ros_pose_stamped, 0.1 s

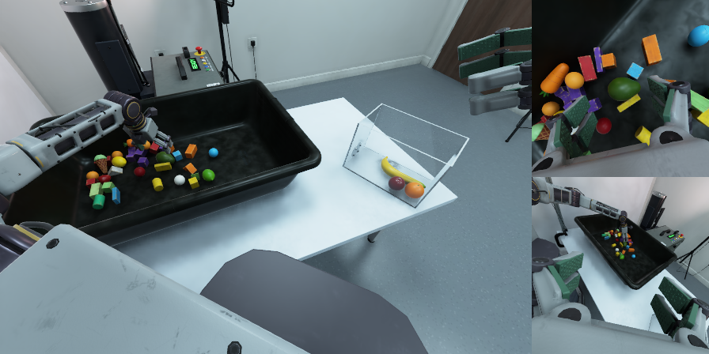R 510 -91 550, -1 85 -52, 100 -1 -4, 112. L 537 697 117, 29 15 -95, 31 -95 -6, 92. Camera 96 34 705, 60 27 -75, 41 -91 0
right_pose: {position: {x: 0.5097, y: -0.0913, z: 0.5500}, orientation: {x: -0.628, y: -0.606, z: -0.334, w: 0.355}}
right_gripper: {position: 0.1119}
left_pose: {position: {x: 0.5372, y: 0.6968, z: 0.1172}, orientation: {x: -0.975, y: -0.149, z: -0.156, w: 0.055}}
left_gripper: {position: 0.0918}

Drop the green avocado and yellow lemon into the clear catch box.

right_pose: {position: {x: 0.5099, y: -0.0912, z: 0.5499}, orientation: {x: -0.628, y: -0.606, z: -0.334, w: 0.356}}
left_pose: {position: {x: 0.5454, y: 0.6995, z: 0.0944}, orientation: {x: -0.984, y: -0.092, z: -0.142, w: 0.055}}
left_gripper: {position: 0.0912}
